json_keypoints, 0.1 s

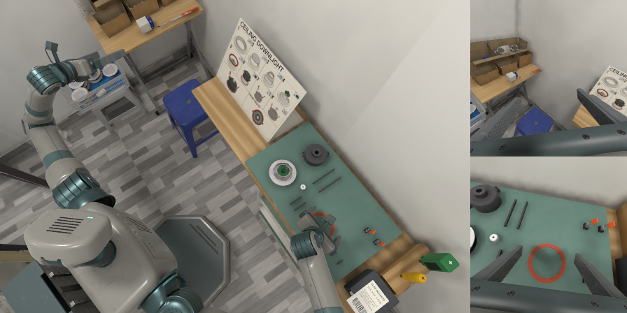R 573 -388 83, 53 -9 -84, -17 -98 0, 118. L 457 574 313, 83 24 -51, 45 -82 34, 128. Base. Camera 312 -281 1141, 20 27 -94, 69 -72 -6
{"right": {"points": [509.9, -377.2, 184.5, 585.4, -319.9, 83.5, 561.4, -456.1, 82.9]}, "left": {"points": [358.0, 544.9, 374.0, 490.8, 513.4, 338.7, 423.7, 635.0, 287.8]}, "base": [0.0, 0.0, 0.000]}

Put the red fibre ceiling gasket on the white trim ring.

{"right": {"points": [510.0, -377.4, 180.0, 585.5, -320.0, 79.1, 561.5, -456.3, 78.5]}, "left": {"points": [357.9, 544.8, 373.9, 490.8, 513.3, 338.8, 423.7, 635.0, 287.8]}, "base": [-0.1, 0.1, 0.000]}
